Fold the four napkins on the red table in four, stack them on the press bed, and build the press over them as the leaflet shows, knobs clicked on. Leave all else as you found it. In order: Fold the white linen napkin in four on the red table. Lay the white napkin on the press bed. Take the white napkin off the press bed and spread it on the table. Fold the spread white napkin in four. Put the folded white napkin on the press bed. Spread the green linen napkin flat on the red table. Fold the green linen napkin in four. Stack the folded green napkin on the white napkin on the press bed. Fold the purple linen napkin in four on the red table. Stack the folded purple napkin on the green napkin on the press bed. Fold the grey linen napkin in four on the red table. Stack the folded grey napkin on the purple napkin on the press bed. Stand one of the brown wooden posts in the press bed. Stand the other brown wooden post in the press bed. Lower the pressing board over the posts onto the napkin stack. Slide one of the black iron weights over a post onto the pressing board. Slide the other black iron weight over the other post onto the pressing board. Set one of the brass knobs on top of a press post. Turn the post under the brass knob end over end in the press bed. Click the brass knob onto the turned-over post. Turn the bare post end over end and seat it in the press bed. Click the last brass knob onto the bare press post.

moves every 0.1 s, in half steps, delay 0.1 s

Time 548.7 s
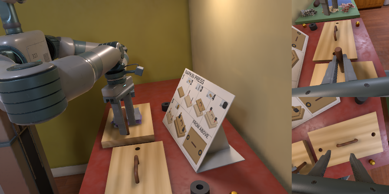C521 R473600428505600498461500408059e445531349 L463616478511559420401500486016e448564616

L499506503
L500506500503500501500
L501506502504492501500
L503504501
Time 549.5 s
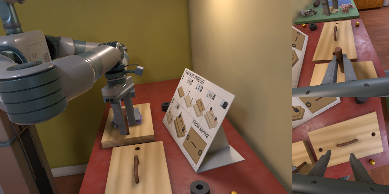C521 R473600429505600498461500408059e445531349 L463616478509559420401499489016e449561615

L501504497502494499500
L499504498502492499500
L497504499502496499500
L496504501500504500500
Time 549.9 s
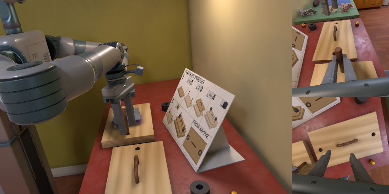C521 R473600428505600498461500408059e445531349 L463616478510560420401499487016e449563615

L494504502500508500500
L494504502500504500500
L496504499502496499500
L496506501503492501500
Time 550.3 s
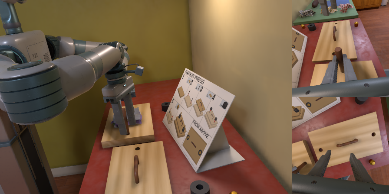C521 R473600429505600498461500408059e445531349 L463616478508559420401499489016e449562615

L495504504501496502500
L496504506501502502500
L498504505501506502500
hold
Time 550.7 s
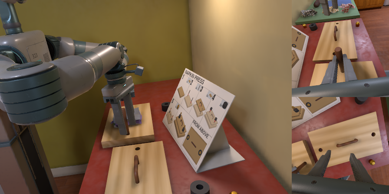C521 R473600429505600498461500408059e445531349 L463616478510559420401500488016e448562616

L499506504503498501500
L501506504503494501500
hold
L501506502504500501500
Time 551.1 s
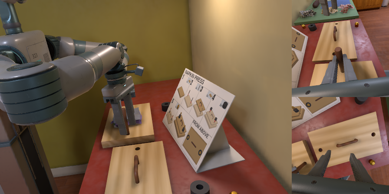C521 R473600428505600498461500408059e445531349 L463616478510558419401499487016e448563616

L501506502504506501500
L503506501
L502506499504500499500
L502506499504494499500
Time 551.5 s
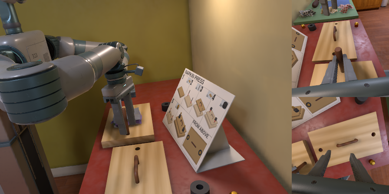C521 R473600429505600498461500408059e445531349 L463616478507559419401498490016e449560615

L500504500501492497500
L500504500501498497500
L499504498500504500500
L497504499502506499500
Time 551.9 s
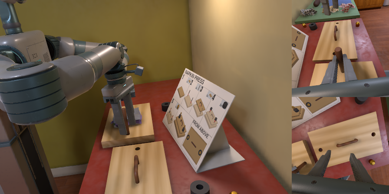C521 R473600429505600498461500408059e445531349 L463616478510559420401499487016e449562615

L497504497502502499500
L497504497502496499500
L497504497500492500500
L494504500499496498500
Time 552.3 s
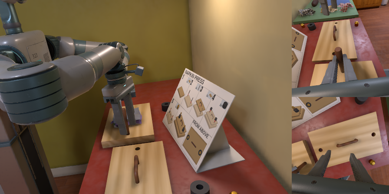C521 R473600428505600498461500408059e445531349 L463617478509560421401499488016e449562615

L492504501498504501500
L492504501498508501500
L494504500501504502500
L494504502501498502500
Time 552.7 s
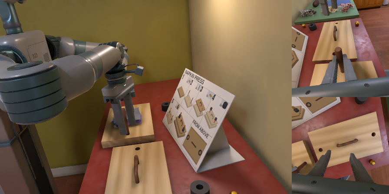C521 R473600429505600498461500408059e445531349 L463616478509559420401500489016e449562615

L494504502501492502500
L495504504501494502500
L495504504501502502500
L495506504501508504500
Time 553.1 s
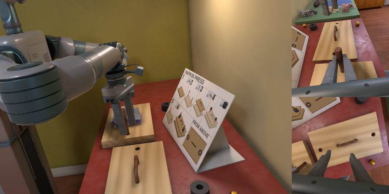C521 R473600428505600498461500408059e445531349 L463616478511559420401500486016e447564616

L496506506
L498506505503500503500
L498506505504494501500
L498506505504492501500
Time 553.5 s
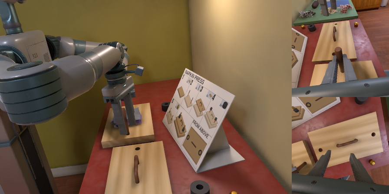C521 R473600428505600498461500408059e445531349 L463616478509558419401499489016e448562616

L499506504504498501500
L500506506503506501500
hold
L504506507504502501500
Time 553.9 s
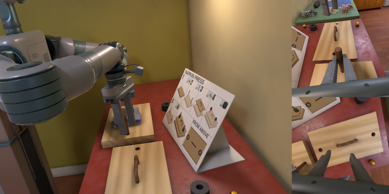C521 R473600428505600498461500408059e445531349 L463616479509558419401499489016e448561616

L506506504504494501500
L505506502506492500500
L503506503506496498500
L503506503504504499500
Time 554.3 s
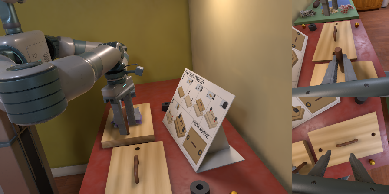C521 R473600428505600498461500408059e445531349 L463616478509558419401498487016e448562616

L503506501
L504506501
L504506499503496497500
L504504499503492497500
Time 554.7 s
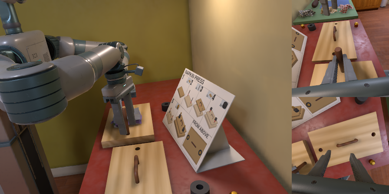C521 R473600429505600498461500408059e445531349 L463616478507559419401498490016e449560615

L503504497503494497500
L501504497501502497500
L499504498501506497500
hold
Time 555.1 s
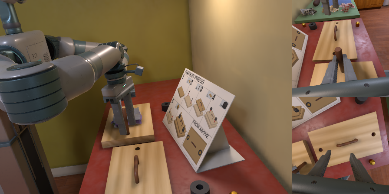C521 R473600429505600498461500408059e445531349 L463616478508560420401498488016e450561615

L501504496499498498500
L499504496499492498500
L497504499
L496504499499500498500
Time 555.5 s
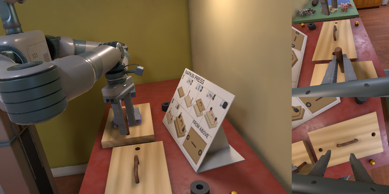C521 R473600429505600498461500408059e445531349 L463617478510560421401499487016e449563615

L494504502497506499500
L494502502500506500500
hold
hold
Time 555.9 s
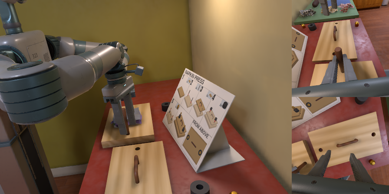C521 R473600429505600498461500408059e445531349 L463616478509559420401499489016e449562615

hold
hold
L498506501501498502500
L498512501
L497518499
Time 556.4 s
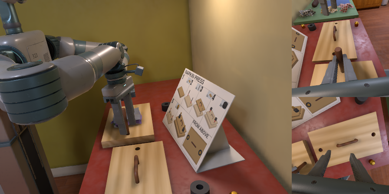C521 R473600429505600498461500408059e445531349 L463616478509559420401499489016e449562615

L497522499
L497524499
hold
L498526501
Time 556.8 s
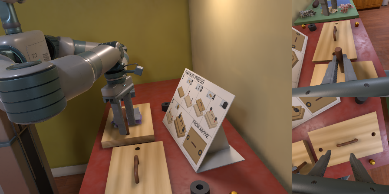C521 R473600429505600498461500408059e445531349 L463617478509559419401500489016e448562615

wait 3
L498528501
hold
L498526501
L498526501505498502500
hold
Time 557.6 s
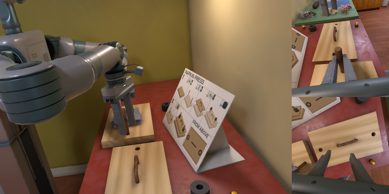C521 R473600429505600498461500408059e445531349 L463617478509558419401500489016e448563616

L498528501
hold
hold
L498526501
hold
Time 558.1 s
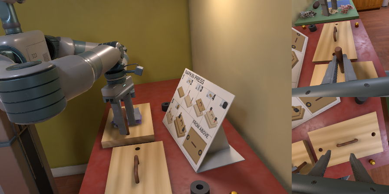C521 R473600429505600498461500408059e446531349 L463617478510558419401500488016e448563616

L498528501
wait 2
L498530501
L498534501
L498538501
hold
L498540501
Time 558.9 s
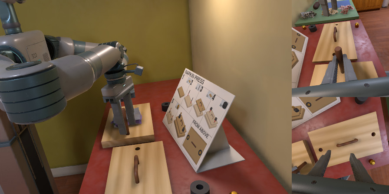C521 R473600429505600498461500408059e446531349 L463617478510557418401500488017e447564616

L498540501
hold
L498538501
L499538503
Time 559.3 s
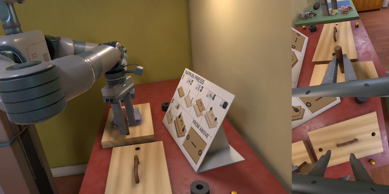C521 R473600429505600498461500408059e446531349 L463617478510557418401500488016e447564616

L499540503
hold
L498540501
hold
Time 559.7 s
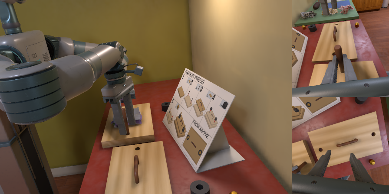C521 R473600429505600498461500408059e446531349 L463618478510557418401500488017e447565616

L499538503
L499538503
L499540503
hold
